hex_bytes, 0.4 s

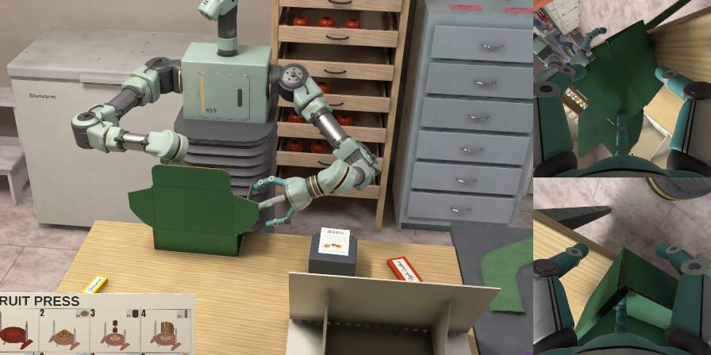R -256 1122 1627, -6 100 -5, 99 5 -10, 104, tips 0 -60 147, 51 30 147, -53 29 146. L 1 1029 1562, -88 46 8, 46 89 -4, 107, tips 0 60 147, 55 -31 146, -53 -30 147. Base. Camera 1938, 1 51 86, 100 -2 0

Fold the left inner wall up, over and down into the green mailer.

8008008008008008005F980080080080080080080E80F8017FB77A9A65507FD7F15B08008008007DD80B804800800800800800800
